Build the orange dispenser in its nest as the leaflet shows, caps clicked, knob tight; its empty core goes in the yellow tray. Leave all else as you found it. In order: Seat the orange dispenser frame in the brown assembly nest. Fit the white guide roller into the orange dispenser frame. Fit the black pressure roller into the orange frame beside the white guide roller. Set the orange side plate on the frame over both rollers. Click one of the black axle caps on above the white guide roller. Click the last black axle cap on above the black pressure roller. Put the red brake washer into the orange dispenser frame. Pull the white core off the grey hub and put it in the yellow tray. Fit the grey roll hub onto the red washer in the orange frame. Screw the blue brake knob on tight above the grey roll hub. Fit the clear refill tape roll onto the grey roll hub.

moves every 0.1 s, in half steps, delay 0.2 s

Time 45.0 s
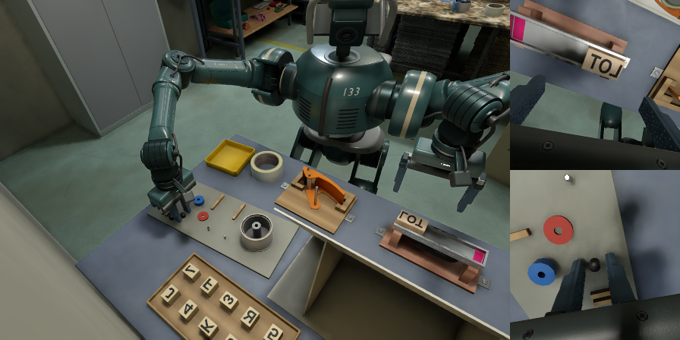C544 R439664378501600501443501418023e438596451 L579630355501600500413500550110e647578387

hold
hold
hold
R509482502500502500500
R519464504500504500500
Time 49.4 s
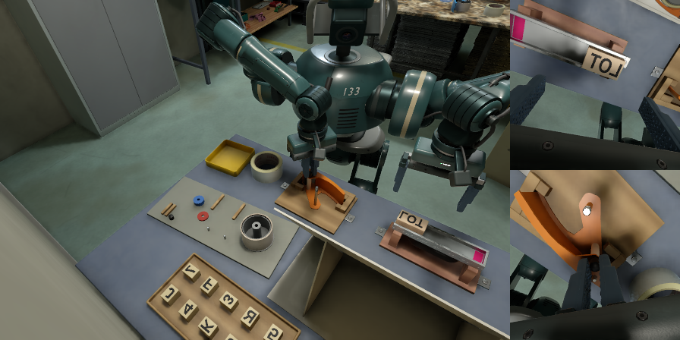C544 R525650396501600501404501473011e472567442 L579630355501600500413500550110e647578387

R500494500
hold
hold
hold
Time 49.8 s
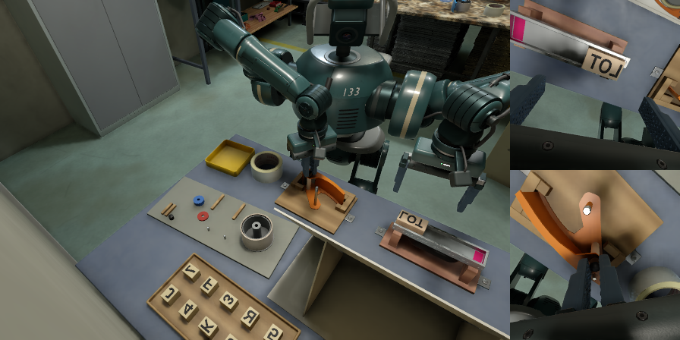C544 R525649396501600501404501473011e472567443 L579629355501600500413500550110e647578387

R500496500
R500494500
R500494500
Re507494503
hold
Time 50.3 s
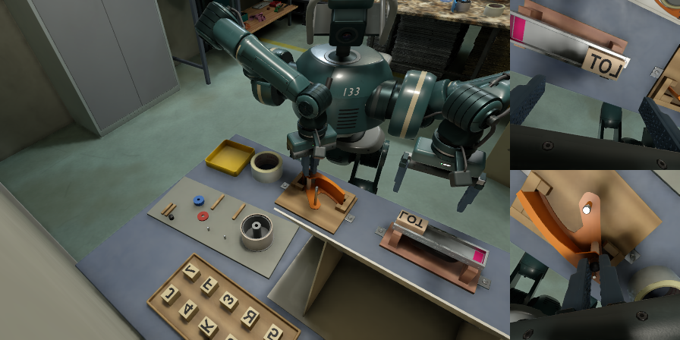C544 R525648396501600501404501473011e472567443 L579630355501600500413500550110e647578387

hold
R500510500
R500520500
R500524500
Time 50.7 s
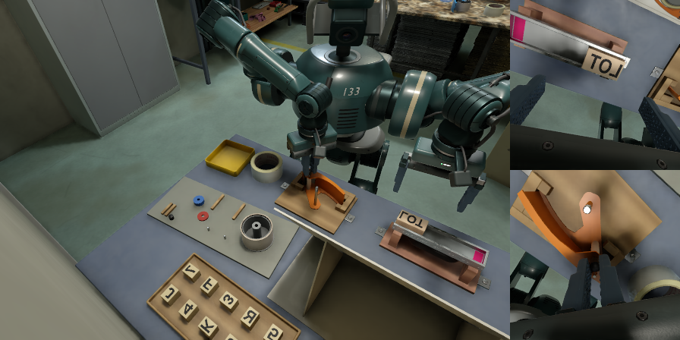C544 R525649396501600501404501473011e473566443 L579630355501600500413500550110e647578387

R500524500
R500532500
R500538500
hold
